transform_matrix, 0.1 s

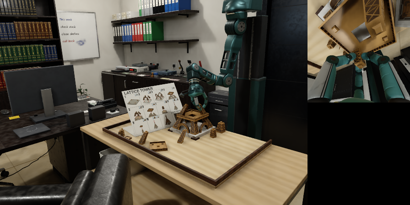R 380 -47 165, -27 12 -96, -87 -46 18, 19, tips 0 -17 152, 15 8 152, -17 10 152. Base. Camera 1535 806 594, -64 -72 -26, -74 68 -4
matrix: 0.416 -0.869 -0.267 0.380 -0.880 -0.459 0.123 -0.047 -0.229 0.184 -0.956 0.165; gripper: 0.019; thumb: 0.000 -0.017 0.152; index: 0.015 0.008 0.152; middle: -0.017 0.010 0.152
base: 0.000 0.000 0.000

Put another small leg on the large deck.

matrix: 0.416 -0.869 -0.268 0.380 -0.880 -0.459 0.124 -0.046 -0.230 0.184 -0.956 0.165; thumb: 0.000 -0.018 0.152; index: 0.016 0.009 0.152; middle: -0.018 0.010 0.152
